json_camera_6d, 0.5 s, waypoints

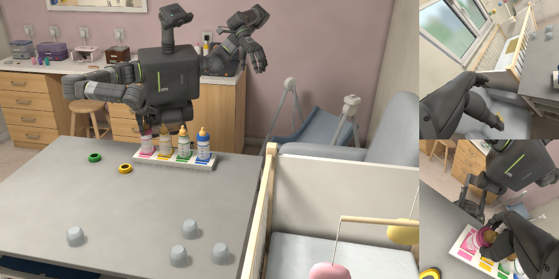R -271 -42 1590, 2 88 47, 21 -47 86, 46, tips 15 17 124, 24 78 125, 6 78 125, -10 40 62, -21 39 56. L 175 -303 1615, 10 94 33, -47 -25 85, 96, tips 15 12 123, 21 -106 124, 4 -106 125, -13 -107 122, -28 -104 102. Base. Camera 848, -2 -88 -47
{"right": {"position": [-0.271, -0.042, 1.590], "rotation": [-0.977, -0.083, 0.197, 0.213, -0.466, 0.859], "gripper": 0.046, "thumb": [0.015, 0.017, 0.124], "index": [0.024, 0.078, 0.125], "middle": [0.006, 0.078, 0.125], "ring": [-0.010, 0.040, 0.062], "little": [-0.021, 0.039, 0.056]}, "left": {"position": [0.175, -0.303, 1.615], "rotation": [-0.878, 0.239, -0.414, -0.468, -0.249, 0.848], "gripper": 0.096, "thumb": [0.015, 0.012, 0.123], "index": [0.021, -0.106, 0.124], "middle": [0.004, -0.106, 0.125], "ring": [-0.013, -0.107, 0.122], "little": [-0.028, -0.104, 0.102]}, "base": [0.000, 0.000, 0.000]}

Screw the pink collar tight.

{"right": {"position": [-0.273, -0.029, 1.598], "rotation": [-0.673, -0.340, 0.657, 0.739, -0.324, 0.591], "gripper": 0.031, "thumb": [0.018, 0.051, 0.114], "index": [0.022, 0.059, 0.121], "middle": [0.006, 0.060, 0.120], "ring": [-0.010, 0.041, 0.058], "little": [-0.021, 0.040, 0.052]}, "left": {"position": [0.175, -0.303, 1.616], "rotation": [-0.878, 0.239, -0.414, -0.468, -0.250, 0.848], "gripper": 0.096, "thumb": [0.015, 0.012, 0.123], "index": [0.021, -0.106, 0.124], "middle": [0.004, -0.106, 0.125], "ring": [-0.013, -0.107, 0.122], "little": [-0.028, -0.104, 0.102]}, "base": [0.000, 0.000, 0.000]}
